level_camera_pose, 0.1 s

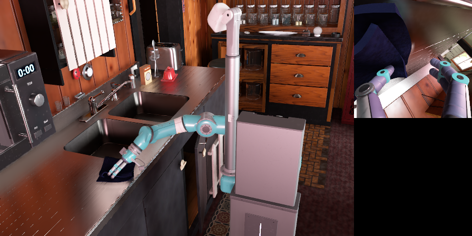R -341 892 1272, -71 57 -42, 7 -53 -84, 60, tips 0 -40 122, 10 35 123, -10 35 123. Camera 1839, -3 45 89, 100 7 0
R415723568429557458507447416060t500500500i500500500m500500500

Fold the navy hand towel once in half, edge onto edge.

R415724568430557457506445416060m500501500
